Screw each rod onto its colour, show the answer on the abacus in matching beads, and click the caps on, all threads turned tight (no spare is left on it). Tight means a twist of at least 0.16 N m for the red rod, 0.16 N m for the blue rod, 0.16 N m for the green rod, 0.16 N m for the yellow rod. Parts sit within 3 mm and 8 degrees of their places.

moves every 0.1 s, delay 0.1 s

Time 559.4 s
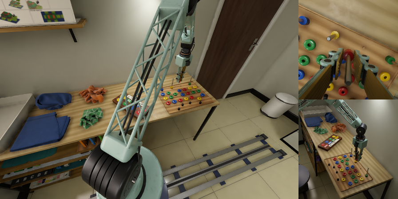C544 R571652476501600502579498562027e527499388 E392544

R452494457497470502500
R452496457498470502500
R453498456498470502500
R452498456498470501500
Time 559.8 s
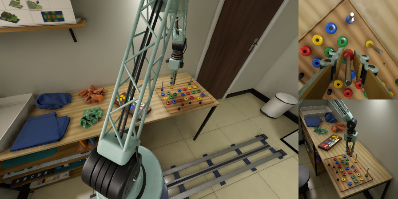C544 R550650458501600502545498589027e515484378 E392544

R451499456497469501500
R451500456497469501500
R452502457497470501500
R452503457498470502500
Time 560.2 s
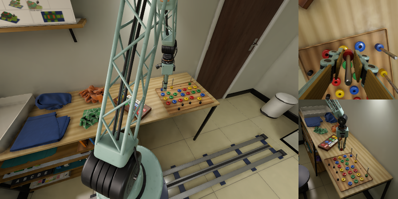C544 R530649440502600502501498600027e504473368 E392544

R452503457498470502500
R452504457498470502500
R452506457497470501500
R452508456497469501500
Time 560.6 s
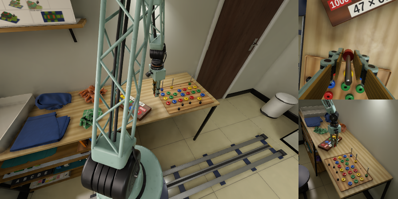C544 R510650422501600502458499591027e493465360 E392544

R453509457498470502500
R454511459498470502500
R457513462498470502500
R464515468498473502500
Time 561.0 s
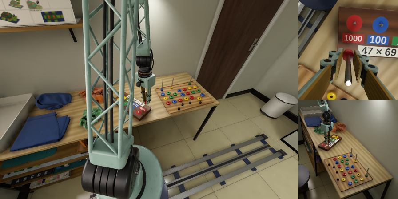C544 R490654404502600502423500564027e482461356 E392544

R473515475498478502500
R483513485498484502500
R491510492498490501500
R497505497499496501500
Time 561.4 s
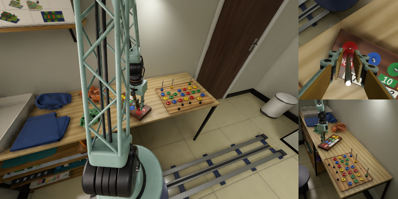C544 R478660393501600501406501535027e476462358 E392544

hold
hold
hold
R500504500
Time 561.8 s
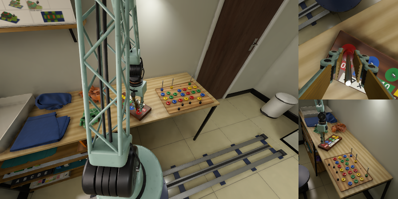C544 R478661392500600500405500531027e476463359 E392544

R499507501
R499509501
R500507500
hold
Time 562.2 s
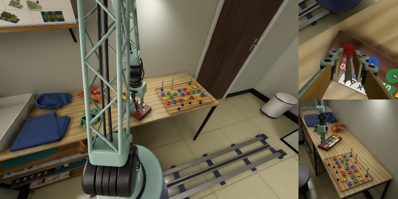C544 R477663392500600500405500532027e476465362 E392544

R500501500
R500500500
hold
hold
R500502500
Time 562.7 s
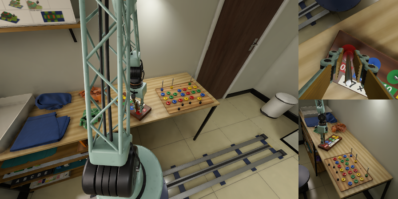C544 R477665392500600500405500532027e476466363 E392544

R500504500
R500505500
R500504500500503500500
R500502500500517500500
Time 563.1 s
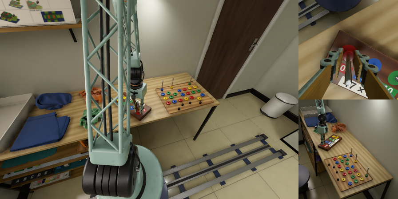C544 R477666392500600500405500532027e476467365 E392544

R500502500500533500500
R500502500500541500500
R500502500500543500500
R499502500500543500500
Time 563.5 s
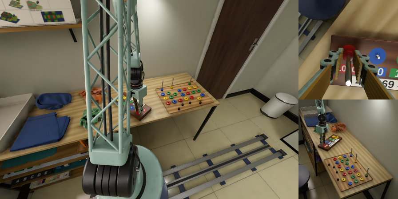C544 R478666392500600500430500571027e476467365 E392544

R499502500500543500500
R499502500500543500500
R499502501500543500500
R499502501500543500500
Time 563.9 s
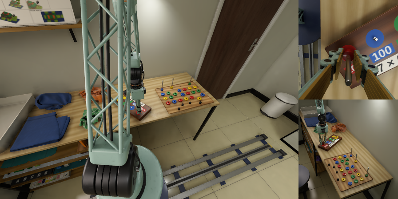C544 R478666392500600500485500599027e476467365 E392544

R499502501500543500500
R500502501500543501500
R500502501500543501500
R500502501500544500500
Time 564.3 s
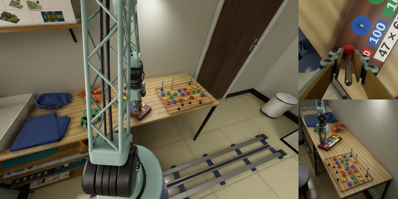C544 R478666392500600500545500589026e476467365 E392544

R499502501500544499500
R500502501500543500500
R500502501500543501500
R500502501500543500500
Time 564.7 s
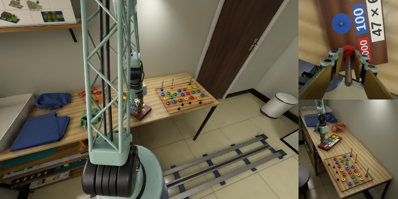C544 R478666392500600500589500546026e476467365 E392544

R500502501500543499500
R500501501500544500500
R500501501501544501500
R500501501501543500500
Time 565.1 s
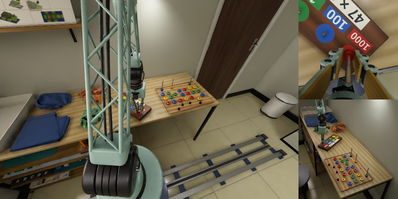C544 R477666392500600500599500484026e476467365 E392544

R500501501500543500500
R500501501499543500500
R500501501500543500500
R500501501501543499500
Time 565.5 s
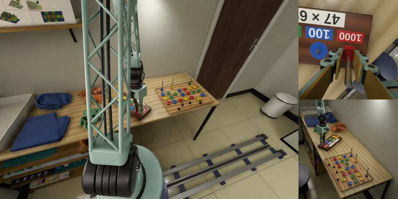C544 R477666392500600499571500430026e476467365 E392544

R500501500501543500500
R500501500500543501500
R500501500500543501500
R500501501500543500500
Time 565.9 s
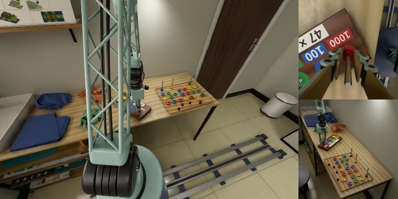C544 R477666392499600500516500401026e476467365 E392544

R500501501500542499500
R500501501500542500500
R500501500500543500500
R500501500500543500500
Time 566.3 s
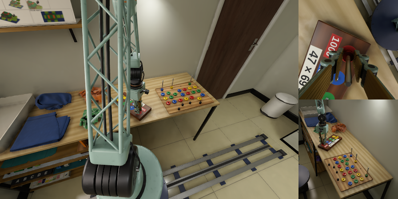C544 R477666392500600500455500411026e476467365 E392544

R500501500500543500500
R500501501500542500500
R500501500501543500500
R500501501500537500510
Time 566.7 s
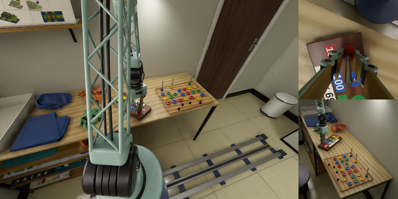C544 R477667392500600500411500454026e476467365 E392544

R500501500500521500509
R500501501500507500500
hold
hold
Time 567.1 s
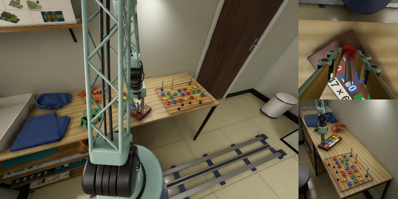C544 R477667392500600500402500480035e476467366 E392544

hold
R500500499500483500500
R500500499500466500500
R500500500500457500500
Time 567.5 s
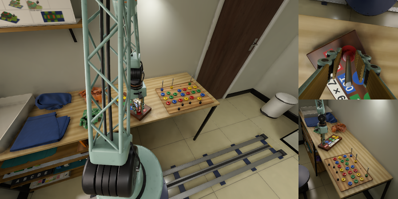C544 R477667392500600500407500464035e476467366 E392544

R500500500500457500500
R500500500500458500500
R500500500500458500500
R500500500500458500500
